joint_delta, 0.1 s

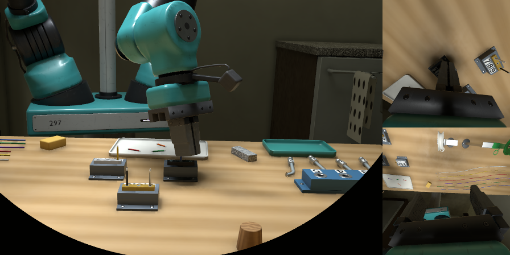R joints -8 27 82 -21 75 14, 643 -309 1145, 0 0 -100, 0 -100 0, 94. L joints -18 54 92 -50 41 84, 733 65 874, 23 13 -96, 46 -89 0, 2. Camera 1346 -107 1067, -93 27 -24, 27 96 3

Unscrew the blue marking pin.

L494513474518566694498
